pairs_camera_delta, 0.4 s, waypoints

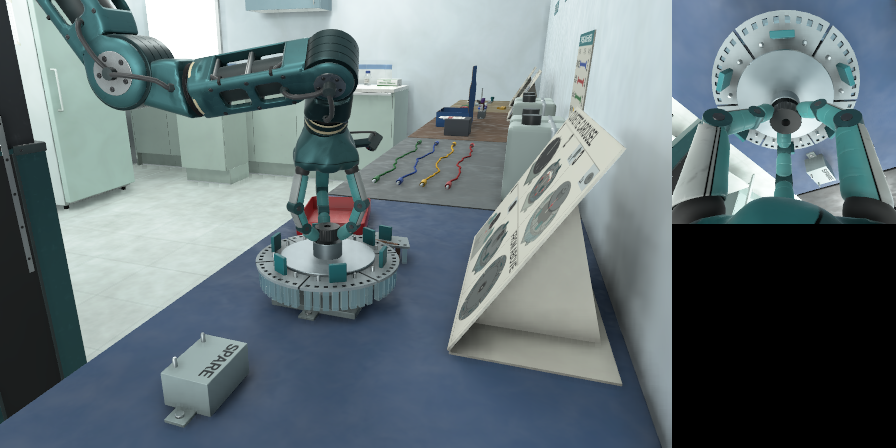R -15 6 729, 0 94 33, 13 33 -94, 30, tips 0 -22 150, 22 13 151, -19 11 152. Camera 350, 0 -95 -33

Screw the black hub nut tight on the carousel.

position x=+1 y=-2 z=+0 rotation rx=-0.1 ry=+40.6 rz=+14.1 grip=-15 thumb thumb_x=+0 thumb_y=+21 thumb_z=-11 index index_x=-33 index_y=-19 index_z=-22 middle middle_x=+34 middle_y=-20 middle_z=-25
